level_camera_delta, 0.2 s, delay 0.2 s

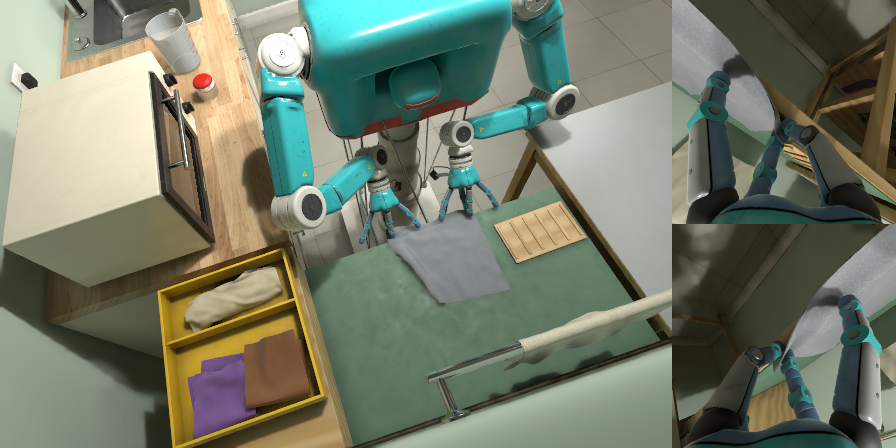R 16 1015 497, 19 69 -69, 18 -72 -67, 0, tips 0 -9 126, 76 0 122, 0 4 127, -85 0 117. L 230 1008 548, 15 72 -68, -13 70 70, 0, tips 0 6 126, 75 0 122, 0 -6 128, -76 0 122. Base. Camera 1773, -12 88 46, 99 14 0

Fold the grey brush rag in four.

Rt500524484i500500500m500465476r500500500 L500500500500500500501t500475484i501500500m500535476r500500500 B500500500
